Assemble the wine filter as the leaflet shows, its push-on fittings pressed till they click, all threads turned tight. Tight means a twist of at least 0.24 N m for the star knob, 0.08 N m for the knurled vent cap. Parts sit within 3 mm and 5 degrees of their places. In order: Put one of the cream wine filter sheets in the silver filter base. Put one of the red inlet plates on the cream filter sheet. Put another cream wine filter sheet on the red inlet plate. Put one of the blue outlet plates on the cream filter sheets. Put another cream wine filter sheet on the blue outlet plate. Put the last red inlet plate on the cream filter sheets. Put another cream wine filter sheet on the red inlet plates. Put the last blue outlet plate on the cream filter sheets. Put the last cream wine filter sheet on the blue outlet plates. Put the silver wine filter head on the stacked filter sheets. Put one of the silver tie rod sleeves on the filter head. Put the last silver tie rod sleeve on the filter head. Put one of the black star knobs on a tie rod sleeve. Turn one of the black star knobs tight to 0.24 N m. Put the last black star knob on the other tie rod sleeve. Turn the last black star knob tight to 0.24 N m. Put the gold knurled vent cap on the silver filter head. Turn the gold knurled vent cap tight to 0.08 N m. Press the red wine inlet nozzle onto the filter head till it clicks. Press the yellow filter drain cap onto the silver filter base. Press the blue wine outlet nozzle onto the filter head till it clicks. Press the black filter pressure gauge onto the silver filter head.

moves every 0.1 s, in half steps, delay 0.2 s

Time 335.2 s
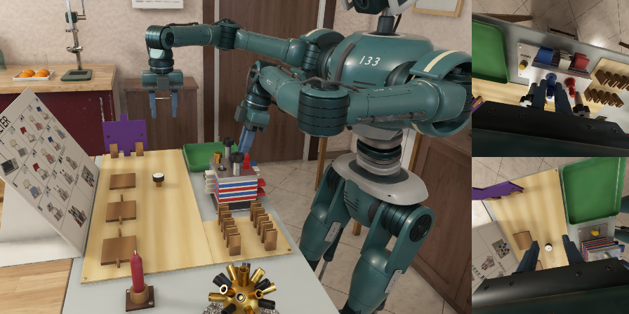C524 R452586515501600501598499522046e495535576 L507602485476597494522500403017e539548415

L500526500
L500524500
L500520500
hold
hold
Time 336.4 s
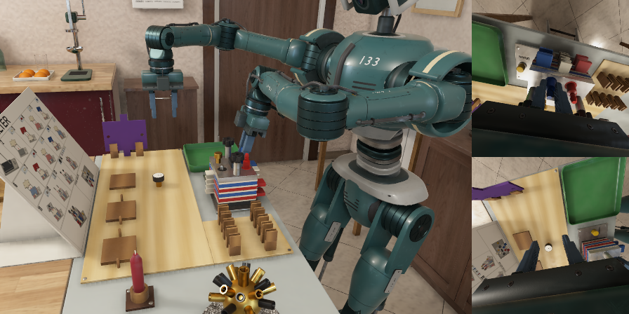C524 R452586515501600501598499522046e495535576 L507604485476597494522500403017e539549415

R499512491 L500498500500500500510
R498526478 L500498500500500500508
R497546458
R497566441 L500498500
R495582428 L500484500
R494590421e481532426 L500466500
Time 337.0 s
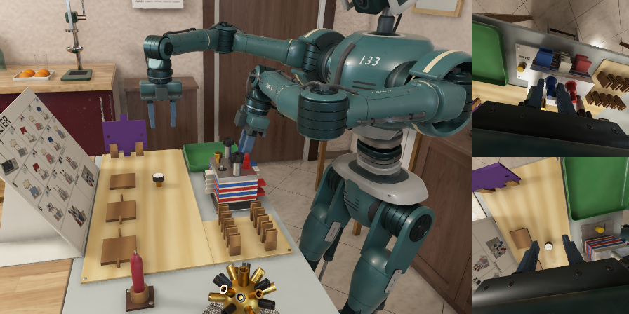C524 R451594508501600501598499522046e493537572 L507604485476597494522500403025e539549415

R495580430 L503448493
R496562443 L506438479501498498535
R498540465 L513452456501494496500
R498520482 L521472429504490495500
R498506493 L526480403505488493500
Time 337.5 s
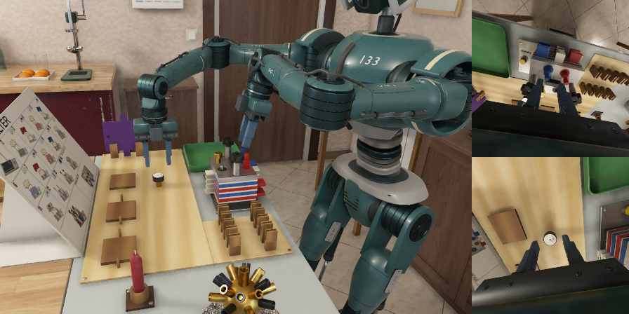C524 R450614490501600501598499522046e488545554 L508592481477597495523500403034e540543413

L531482384505486491500
R500500500 L534484376504484489500e577494403
R500500500 L534484376504484489500
L534482376504486491500
L535482374504486491500
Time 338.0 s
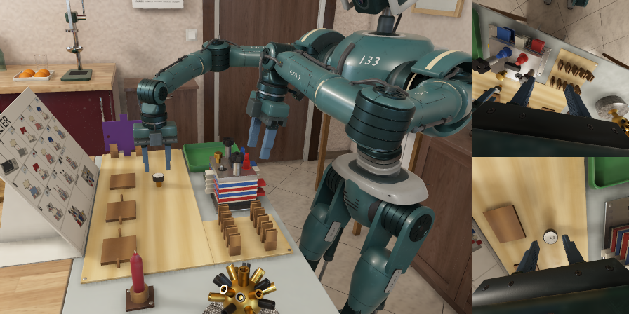C524 R450616489501600501598499522046e488547551 L516586452485599497536502407060e555542390

L534482376502484488500
L534482378502484488500
L532484382502486490500
L532484388502486490500e576494473
L525488411501488492500
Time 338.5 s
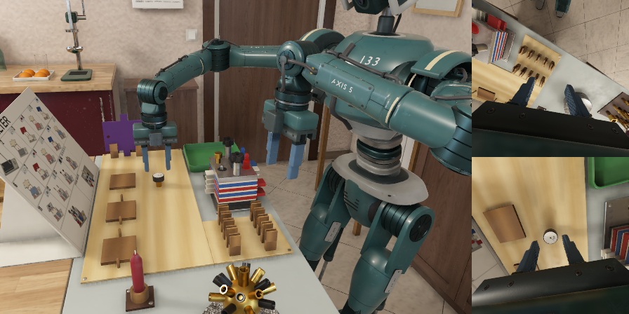C524 R450616489501600501598499522046e488547552 L525581417495600499549502413060e581543371

L517490438500490494500
L508494467500494496500
L503498486
hold
L500500500500500500500
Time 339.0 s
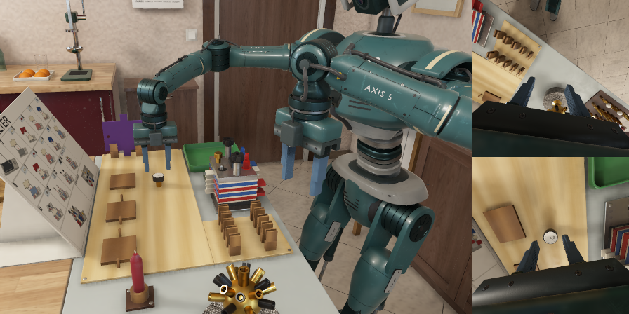C524 R450616489501600501598499522046e488547552 L530579399501600500557500418060e594543367

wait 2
R500508500
R502518501
R501526503500502500500
R499528502
R500524500
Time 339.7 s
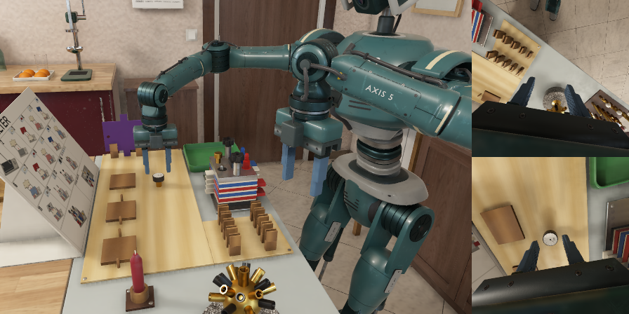C524 R450619489501600501598499522046e488548551 L530579399500600500557500418060e595543366

R500518500
R500510500
hold
hold
R498500499500500500460
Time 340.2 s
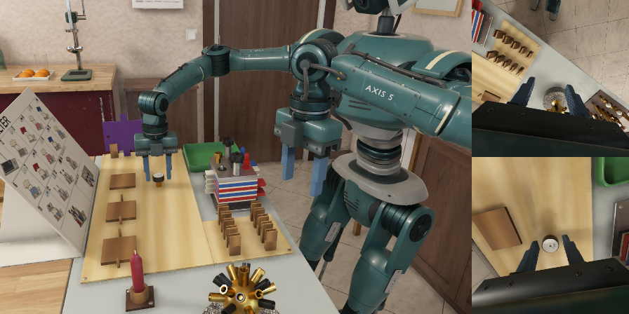C524 R450623489501600501598499521046e488551551 L530579399500600500557500418060e595543366

R498500499500500500460
R500500500500500500460
R502500501500500500467
hold
R500500500
hold
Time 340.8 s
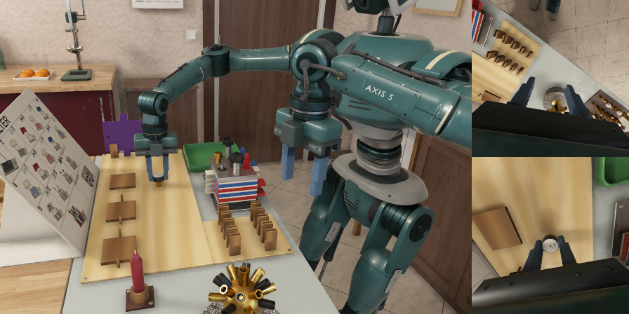C524 R450623489501600501598499521030e488551551 L530579399500600500557500418060e594543366

hold
R500484500
R503468499e497476501
R515458495
R532458489
R556452481
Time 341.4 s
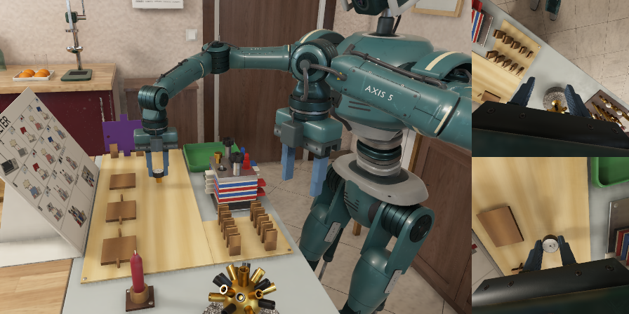C524 R451619489500600501598499521030e488548551 L530579399501600500557500418060e594543366

R579448472
R594442465
R604438463
R606436463
R603440464e503460475
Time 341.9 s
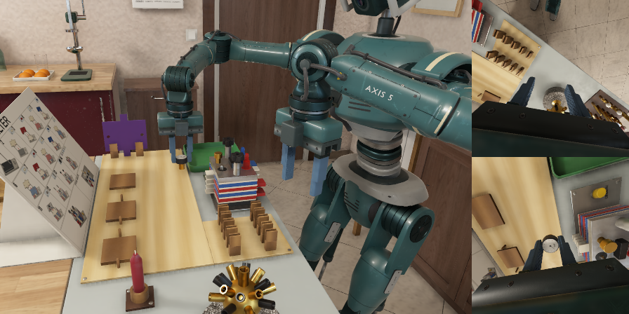C524 R473603480500600501598500521030e489539553 L530579399501600500557500418060e594543367

R589452469
R567468476
R540500485501498498500
R518524492
R505528498
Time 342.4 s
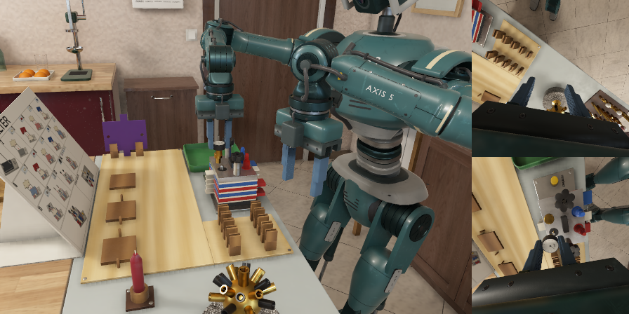C524 R493592473500600501598500521030e489532548 L530579399501600500557500418060e595543366

R502520501
R500510500
hold
hold
hold
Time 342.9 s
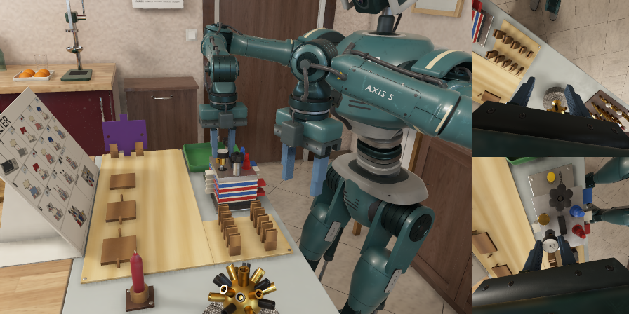C524 R494597472500600501598499522030e489535547 L530579399500600500557500418060e595543366

hold
R499504502
R499508502
R499514502
R500518500
R500522500
R500522500
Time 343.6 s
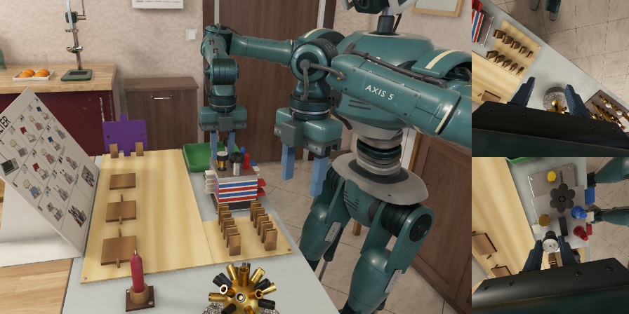C524 R494599472500600501598499522030e489536547 L530579399500600500557500418060e595543366

R500520500
R500524500
hold
R500524500
hold
hold
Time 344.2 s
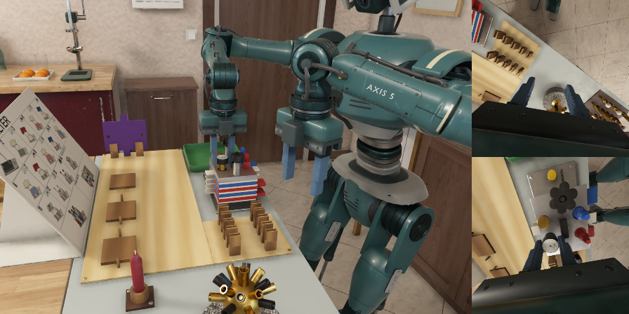C524 R494601473500600500598500522030e488538547 L530578399500600500557500418060e595542366

R500514500
R500506500
R500500500
R500494500
hold
L500500500
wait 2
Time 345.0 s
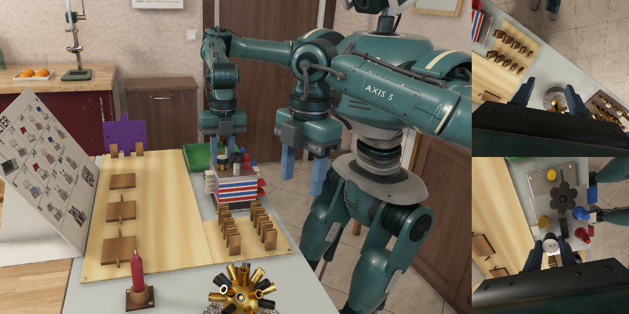C524 R494601473500600501598500522030e488538547 L530579399500600500557500418060e595543366

R500494500500500500510
R500494500500500500509
hold
hold
R500492500
R500476500e503482499
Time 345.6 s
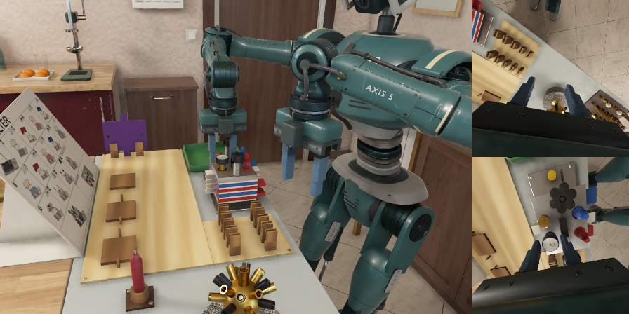C524 R494600472500600500598500522039e489537547 L530579399500600500557500418060e595542366

R500450500e505468504
R501422503
R496416516
R487432536
R476458564500500500521
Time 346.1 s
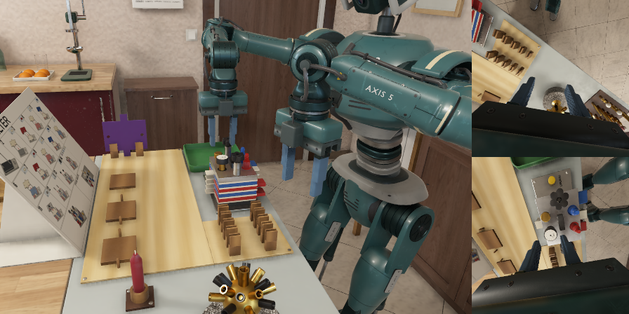C524 R494587473500600500598500522039e490531547 L530579399501600500557500418060e595543366

R463482591e512498588
R457496608e519508603
R454498615e526516606
R458500606e529516592
R465500585
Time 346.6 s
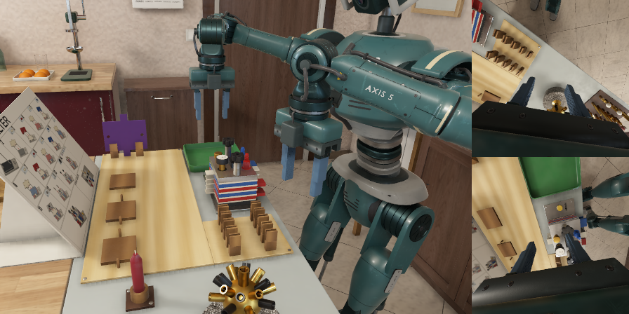C524 R485579496500600500598500522060e493529567 L530579399500600500557500418060e595543366

R475500559
R487500534
R494500515
hold
hold
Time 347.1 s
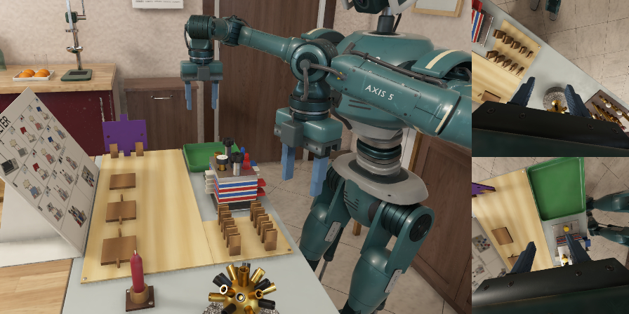C524 R479579514500600500598500522060e500532585 L530579399500600500557500418060e595543366

hold
hold
hold
hold
hold
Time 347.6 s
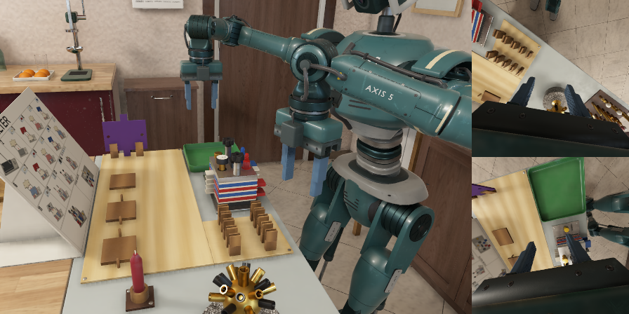C524 R479579514500600501598500522060e500533585 L530579399501600500557500418060e595543366

hold
hold
hold
hold
hold
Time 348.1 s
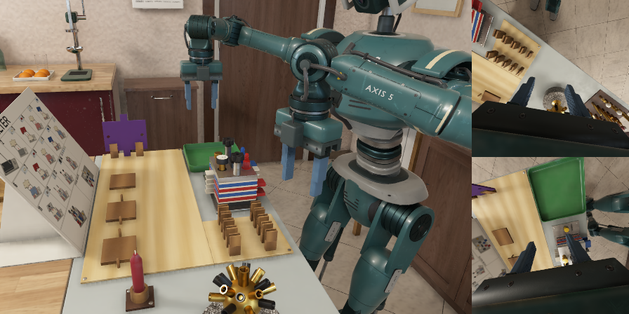C524 R479579514500600501598500522060e500533585 L530579399500600500557500418060e595543366

done
